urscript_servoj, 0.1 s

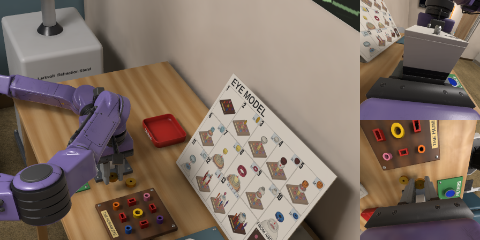R joints 104 34 74 92 -49 -98 -6, 534 -132 52, 0 0 -100, -100 -2 0, 25. L joints 49 29 122 81 122 56 -98, 556 -43 71, 3 -100 -7, -100 -3 0, 54. Torso joints 637. Camera 229 -1090 998, 36 71 -60, 91 -41 6
servoj([1.8080, 0.6017, 1.2935, 1.6050, -0.8540, -1.7156, -0.1042]) # right
rq_move(186) # right
servoj([0.8606, 0.5127, 2.1239, 1.4166, 2.1330, 0.9711, -1.7112]) # left
rq_move(108) # left
set_torso([0.637])

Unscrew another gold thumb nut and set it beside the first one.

servoj([1.7467, 0.6014, 1.2778, 1.6093, -0.9385, -1.6451, -0.1247]) # right
rq_move(218) # right
servoj([0.8971, 0.5328, 2.1258, 1.4611, 2.1287, 0.9535, -1.6436]) # left
rq_move(135) # left
